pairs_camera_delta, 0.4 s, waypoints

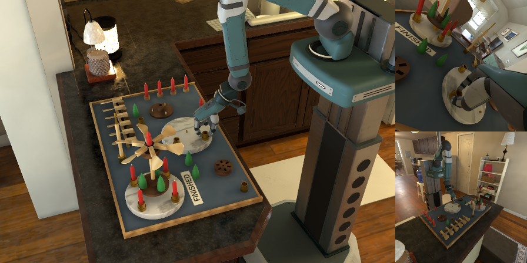R 26 5 1594, -1 75 66, -99 9 -12, 9, tips 17 30 124, 15 63 125, 7 45 62. Base. Camera 2008, -1 -76 -65

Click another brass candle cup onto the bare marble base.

position x=+0 y=-4 z=-3 rotation rx=-0.2 ry=+0.7 rz=-0.1 grip=+7 thumb thumb_x=-2 thumb_y=-5 thumb_z=+0 index index_x=+0 index_y=+6 index_z=+0 middle middle_x=-1 middle_y=-1 middle_z=+10 | base forward=+0 left=+0 turn_left=+0.0
